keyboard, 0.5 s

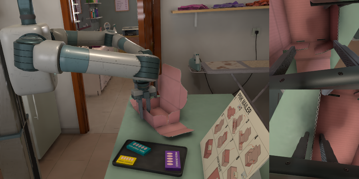R 27 583 1200, 1 100 1, 93 -2 35, 30. L 44 526 1332, 0 100 0, -90 0 -43, 112. Base. Camera 610, -2 33 94, 100 6 0

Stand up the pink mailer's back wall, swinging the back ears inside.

R> a1 r39 L> x7
